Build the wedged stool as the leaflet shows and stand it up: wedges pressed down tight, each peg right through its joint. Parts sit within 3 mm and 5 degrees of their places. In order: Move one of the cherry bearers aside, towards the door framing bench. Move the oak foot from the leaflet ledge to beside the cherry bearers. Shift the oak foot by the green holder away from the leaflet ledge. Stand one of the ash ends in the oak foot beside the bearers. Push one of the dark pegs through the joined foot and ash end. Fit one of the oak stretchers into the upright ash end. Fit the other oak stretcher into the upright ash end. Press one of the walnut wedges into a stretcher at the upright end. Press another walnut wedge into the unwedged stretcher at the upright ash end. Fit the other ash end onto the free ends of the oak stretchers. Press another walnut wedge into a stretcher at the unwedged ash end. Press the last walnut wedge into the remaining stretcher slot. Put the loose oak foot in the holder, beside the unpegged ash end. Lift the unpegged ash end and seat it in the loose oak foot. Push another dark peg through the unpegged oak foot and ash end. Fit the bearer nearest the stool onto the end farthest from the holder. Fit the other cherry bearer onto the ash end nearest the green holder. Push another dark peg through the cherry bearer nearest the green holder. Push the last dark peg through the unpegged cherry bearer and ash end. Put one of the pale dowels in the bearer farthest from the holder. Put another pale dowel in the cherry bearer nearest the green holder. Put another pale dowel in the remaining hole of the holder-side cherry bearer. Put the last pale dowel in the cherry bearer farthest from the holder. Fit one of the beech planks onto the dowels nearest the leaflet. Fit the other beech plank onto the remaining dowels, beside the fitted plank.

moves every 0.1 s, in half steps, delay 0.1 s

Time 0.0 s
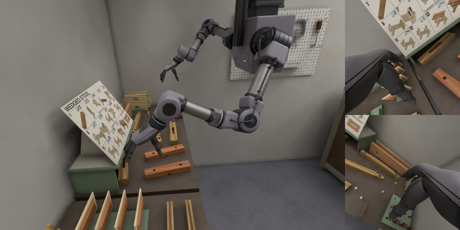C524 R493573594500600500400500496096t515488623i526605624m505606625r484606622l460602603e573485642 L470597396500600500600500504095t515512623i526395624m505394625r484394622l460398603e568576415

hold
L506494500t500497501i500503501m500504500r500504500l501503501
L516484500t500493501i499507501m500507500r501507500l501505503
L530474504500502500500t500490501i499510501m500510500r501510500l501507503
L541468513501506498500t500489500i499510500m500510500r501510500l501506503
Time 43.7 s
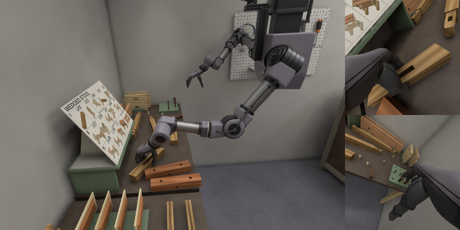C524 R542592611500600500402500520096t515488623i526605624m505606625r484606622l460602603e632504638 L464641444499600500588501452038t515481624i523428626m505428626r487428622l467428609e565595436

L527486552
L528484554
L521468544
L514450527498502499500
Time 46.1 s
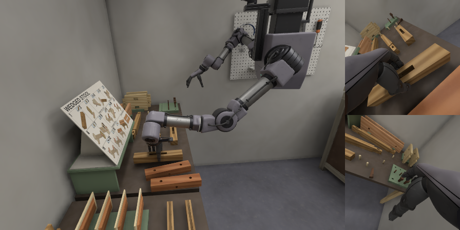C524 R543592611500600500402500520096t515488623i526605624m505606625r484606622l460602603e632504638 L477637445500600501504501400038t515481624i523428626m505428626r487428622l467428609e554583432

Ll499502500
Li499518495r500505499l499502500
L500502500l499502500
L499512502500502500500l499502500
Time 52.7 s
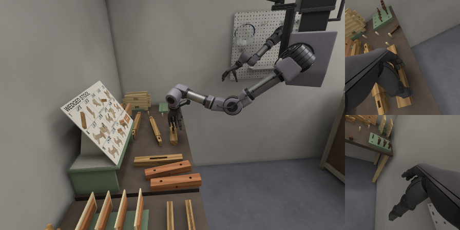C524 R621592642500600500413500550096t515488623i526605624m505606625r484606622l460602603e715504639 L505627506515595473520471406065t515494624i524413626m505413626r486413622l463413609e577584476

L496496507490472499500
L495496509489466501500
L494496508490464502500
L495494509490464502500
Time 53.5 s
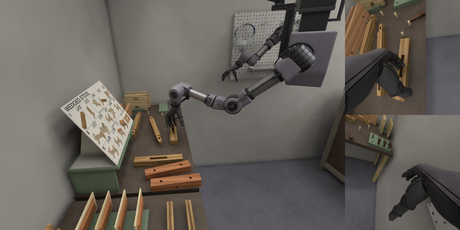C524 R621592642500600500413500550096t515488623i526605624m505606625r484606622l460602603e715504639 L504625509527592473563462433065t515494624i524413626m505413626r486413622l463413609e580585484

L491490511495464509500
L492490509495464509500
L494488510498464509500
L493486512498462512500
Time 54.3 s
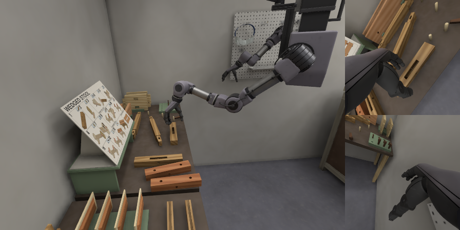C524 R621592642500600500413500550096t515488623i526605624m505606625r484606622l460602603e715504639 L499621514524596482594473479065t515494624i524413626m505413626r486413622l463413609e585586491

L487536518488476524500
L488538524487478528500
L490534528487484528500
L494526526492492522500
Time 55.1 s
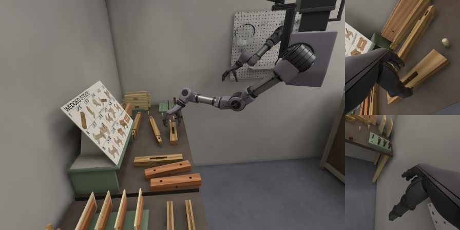C524 R621592642500600500413500550096t515488623i526605624m505606625r484606622l460602603e715504639 L495632522501597474600500503065t515494624i524413626m505413625r486413622l463413609e592588500

hold
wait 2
L501508496
L501518493
L502532488502498501500
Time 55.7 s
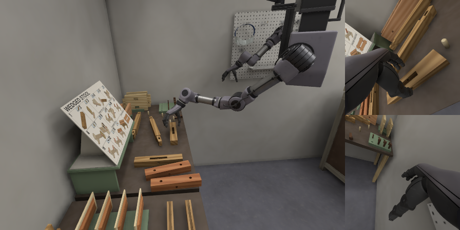C524 R621592642500600500413500550096t515488623i526605624m505606625r484606622l460602603e715504639 L495633521501597474600500502065t515494624i524413626m505413625r486413622l463413609e592589499

L502540488
L502540488
L499530492
L500522494
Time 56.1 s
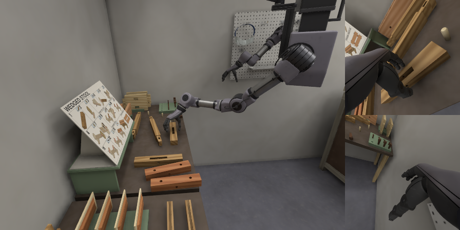C524 R621592642500600500413500550096t515488623i526605624m505606625r484606622l460602603e715504639 L495641519501597475600500503065t515494624i524413626m505413626r486413622l463413609e593590497

L500514497
L500508497
hold
hold
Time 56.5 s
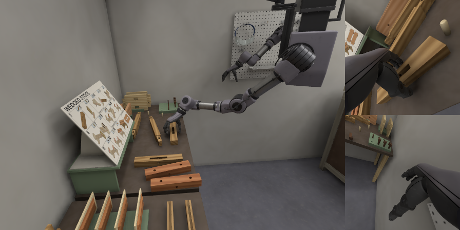C524 R621592642500600500413500550096t515488623i526605624m505606625r484606622l460602603e715504639 L495643518501597475600500503065t515494624i524413626m505413626r486413622l463413609e593590497

hold
Lt500497500i500501500m500504500r500503500l501503500
Lt500495500i500503500m500505500r500505500l501505500
Lt500495500m500505500
Lt500495500i500503500m500505500r500505500l501504500
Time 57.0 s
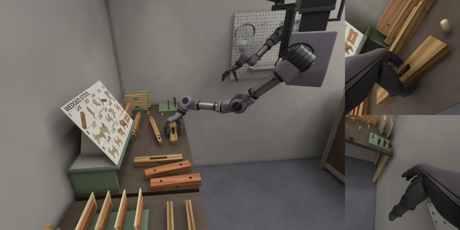C524 R621592642500600500413500550096t515488623i526605624m505606625r484606622l460602603e715504639 L495643518501597475600500503058t515490624i524415626m505417626r486417622l464417609e593590497

Lt500496500i500503500m500505500r500505500l501504500
Lt500496500i500504500m500505500r500505500l501504500
Lt500496500i500504500m500505500r500505500l501504500
Lt500496500i500504500m500506500r500505500l501504500
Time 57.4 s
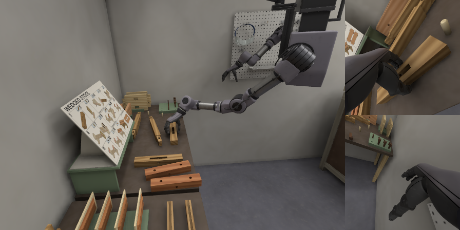C524 R621592642500600500413500550096t515488623i526605624m505606625r484606622l460602603e715504639 L495643518501597475600500503048t515485624i524420626m505424626r487423622l466422609e593590497

Lt500496500i500505500m500506500r500506500l501504500
Lt500496500i499506500m500501500r500506500l501504500
Lt500501500i499506500r500501500l501504500
Li499507500l501504500
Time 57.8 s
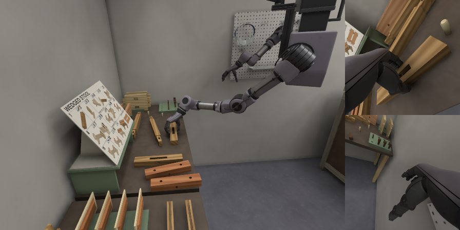C524 R621592642500600500413500550096t515488623i526605624m505606625r484606622l460602603e715504639 L495643518500597475600500503042t515483625i523426626m505426626r487427622l467428609e593590497

Li500504500l501505500
Lt501486498i499507498m500504499r500503499
Lt502473494i499512497m500508498r500504499
Lt503465490i499517495m500509497r500505499
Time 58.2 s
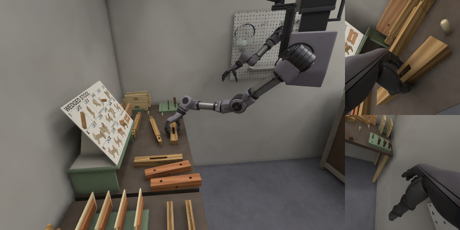C524 R621592642500600500413500550096t515488623i526605624m505606625r484606622l460602603e715504639 L495643518501597475600500503038t515482624i523428626m505428625r487428622l468432610e593590497

hold
Lt503466490i499519495m500510497l500502500
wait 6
L498498499
hold
hold
hold
L499494502
L500486500
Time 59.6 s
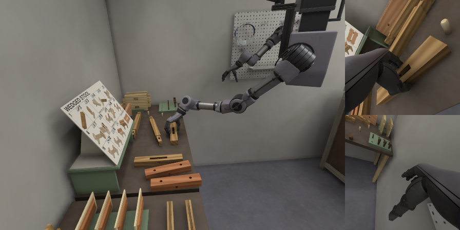C524 R621592642500600500413500550096t515488623i526605624m505606625r484606622l460602603e715504639 L495643518501597475600500503038t515481624i523429626m505428625r487428622l468434610e593590496

L500472500
L500462500
L499454502
L499456502
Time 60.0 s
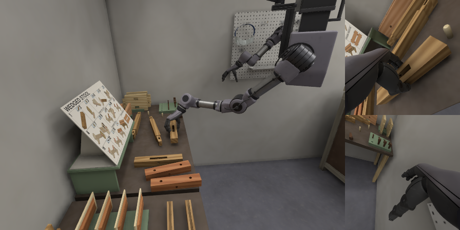C524 R621592642500600500413500550096t515488623i526605624m505606625r484606622l460602603e715504639 L495637518500597475600500503038t515481624i523429626m505428625r487428622l468434610e593590497

L499466502
L499478502
hold
L500496500
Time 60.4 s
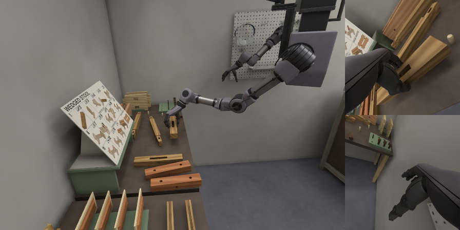C524 R621592642500600500413500550096t515488623i526605624m505606625r484606622l460602603e715504639 L495631518500597475600500503038t515481624i523429626m505428625r487428622l468434610e593590497

hold
hold
hold
B494493502
B485482506
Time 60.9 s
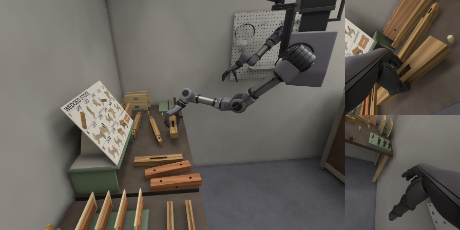C524 R621592642500600500413500550096t515488623i526605624m505606625r484606622l460602603e716504640 L495631518500597475600500503038t515481624i523429626m505428625r487428622l468434610e594590497

B478475508
B477475508
B485483505
L494496498499500502500
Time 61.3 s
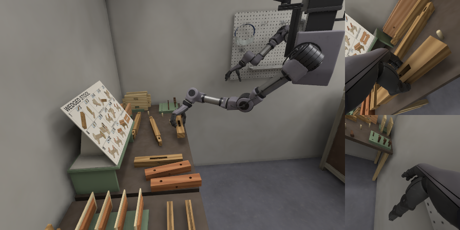C524 R631592645500600500412500548096t515488623i526605624m505606625r484606622l460602603e725504645 L508631519501597475600500506038t515481624i523429626m505428625r487428622l468434610e607590500

hold
hold
hold
hold
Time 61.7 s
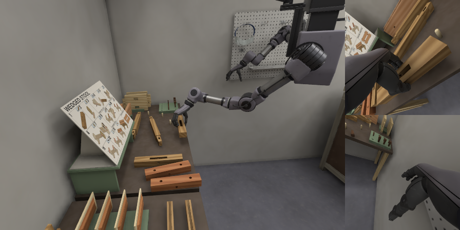C524 R631592645500600500412500548096t515488623i526605624m505606625r484606622l460602603e725504645 L508631519501597474600501506038t515481624i523429626m505428625r487428622l468434610e606590500

hold
L502504501
L505512504
L505518507501502498500
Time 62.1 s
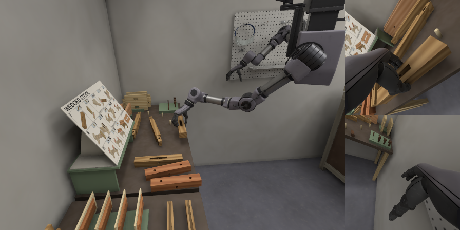C524 R631592645500600500412500548096t515488623i526605624m505606625r484606622l460602603e725504645 L508632519501597474600501506038t515481624i523429626m505428625r487428622l468434610e607590500

L505522507
L505520507
L506516505
L502506504501502498500
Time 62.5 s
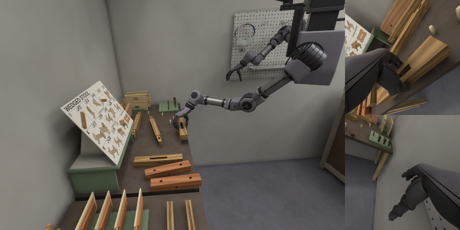C524 R631592645500600500412500548096t515488623i526605624m505606625r484606622l460602603e725504645 L510637520501597475600500505038t515481624i523429626m505428625r487428622l468434610e608591500

hold
L498498499500500500500
L500498500
L500500500
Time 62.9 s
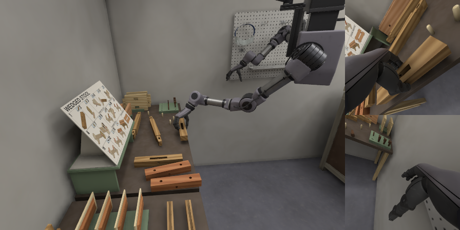C524 R631592645500600500412500548096t515488623i526605624m505606625r484606622l460602603e725504645 L510637520502597475600499504038t515481624i523429626m505428625r487428622l468434610e608591500

L499508502
L500520500t504466490
L500524500
L500524500499500502500
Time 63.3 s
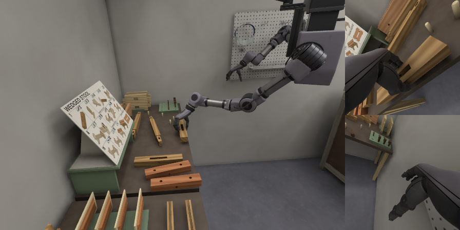C524 R631592645500600500412500548096t515488623i526605624m505606625r484606622l460602603e725504645 L510641521502597475600499504038t515481624i523428626m505428625r487428622l468434610e608591500

L500514500
L500510500
hold
hold
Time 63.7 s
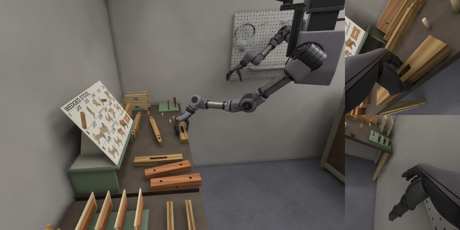C524 R631592645500600500412500548096t515488623i526605624m505606625r484606622l460602603e725504645 L510643521501597475600500504038t516481624i523428626m505428625r487428622l468434610e608591500

hold
L500502500t501482497i499510498m500505499r500502499
Lt500501500i500501500m500501500r500501500
Li500499500m500499500r500499500l500499500
hold
Lt500499500i500499500m500499500r500498500l500498500
Lt500500499i500499500m500499500r500498500l500498500
Lt500504500i500495500m500495500r500495500l499495500
Lt500506500i501491500m500492500r499493500l498489500
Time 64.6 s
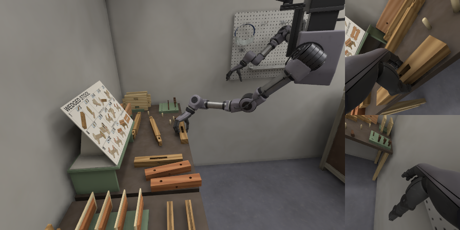C524 R631592645500600500412500548096t515488623i526605624m505606625r484606622l460602603e725504645 L510644520501597475600500504043t515484624i523426626m505426625r487425622l468432610e608591500

Lt500506500m500492500r499493500l497486499
Lt500502500m500496500l498490500
Ll499495500
hold
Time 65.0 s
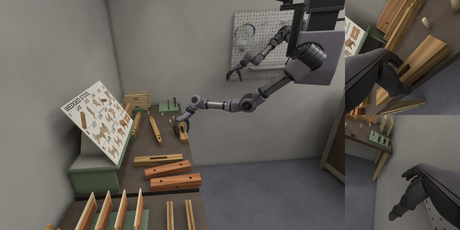C524 R631592645500600500412500548096t515488623i526605624m505606625r484606622l460602603e725504645 L510644521501597475600500504056t515489624i524417626m505418625r486418622l464417609e608591500

hold
hold
L500490503
L500476506
L499458507500498500500
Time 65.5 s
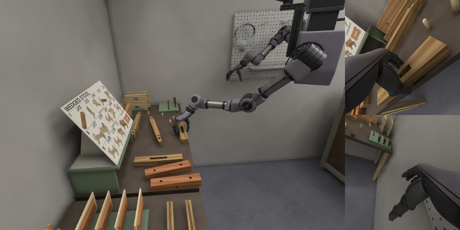C524 R631592645500600500412500548096t515488623i526605624m505606625r484606622l460602603e725504645 L510641521501597475600500504056t515489624i524417626m505418625r486418622l464417609e608591500

L500444503
L508440481500498500500
L519444453498496499500
L532452428498494499500i500501500
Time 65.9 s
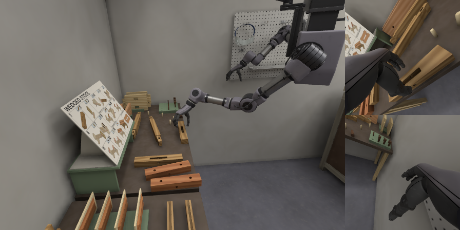C524 R631592645500600500412500548096t515488623i526605624m505606625r484606622l460602603e725504645 L512629517502597475600500506056t515489624i524417626m505418625r486418622l464417609e610593499

L540456418
L549458416
L557456420
L560456425498502499500
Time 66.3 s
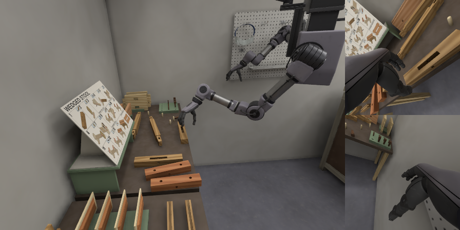C524 R631592645500600500412500548096t515488623i526605624m505606625r484606622l460602603e725504645 L522619499501597475600500508056t515489624i524418626m505418625r486418622l464417609e617602488

L560460435498504499500
L547470453498504499500
L532480472
L516490487
